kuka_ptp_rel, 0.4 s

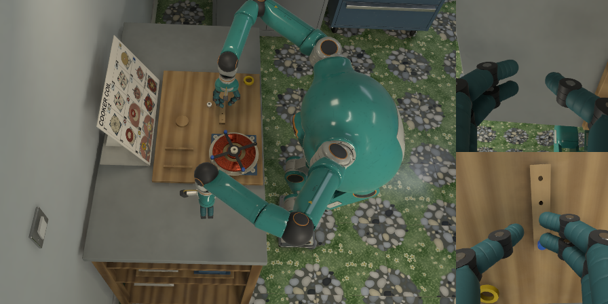R joints 117 63 -80 116 100 -84 74, 446 -115 88, -1 1 -100, 100 7 -1, 14, tips 0 -17 146, 12 15 146, -12 15 147. L joints 132 97 -100 106 -72 87 -49, 471 369 145, -1 0 -100, 12 -99 0, 26, tips 0 22 145, 12 -21 146, -12 -21 146. Torso joints 382. Base. Camera 410 985 1552, 0 -51 -86, -100 -8 4

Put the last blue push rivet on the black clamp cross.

R: PTP_REL {A1 -3.02, A2 5.41, A3 -2.16, A4 0.37, A5 -2.20, A6 2.67, A7 -5.81}
R: GRIP(14.7)
L: GRIP(25.3)
